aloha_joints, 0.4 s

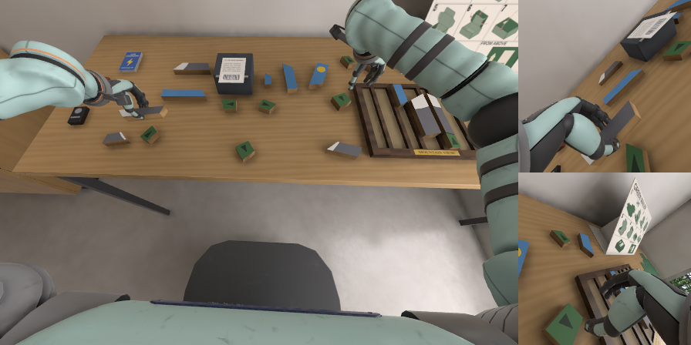R joints 85 49 -58 79 97 -138 155, 651 -268 877, 0 -2 -100, 42 -91 1, 45, tips 13 11 104, 20 68 105, 5 68 105. L joints 64 96 -54 122 80 -70 82, 523 344 878, 0 0 -100, -99 -12 0, 21, tips 13 -23 104, 20 -57 105, 5 -56 105. Torso joints 152. Base. Camera 193 4 1238, 41 3 -91, 5 -100 -1
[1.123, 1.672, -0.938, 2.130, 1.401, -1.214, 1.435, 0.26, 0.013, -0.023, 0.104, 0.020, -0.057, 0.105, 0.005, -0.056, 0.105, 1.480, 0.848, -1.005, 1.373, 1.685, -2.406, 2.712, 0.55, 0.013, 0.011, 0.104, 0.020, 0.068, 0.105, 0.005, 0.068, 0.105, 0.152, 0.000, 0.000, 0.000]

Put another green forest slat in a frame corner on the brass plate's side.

[1.123, 1.671, -0.938, 2.131, 1.400, -1.216, 1.438, 0.08, 0.014, -0.036, 0.100, 0.019, -0.050, 0.103, 0.005, -0.049, 0.103, 1.528, 0.713, -1.042, 1.459, 1.671, -2.395, 2.681, 0.55, 0.013, 0.011, 0.104, 0.020, 0.068, 0.105, 0.005, 0.068, 0.105, 0.152, 0.000, 0.000, 0.000]
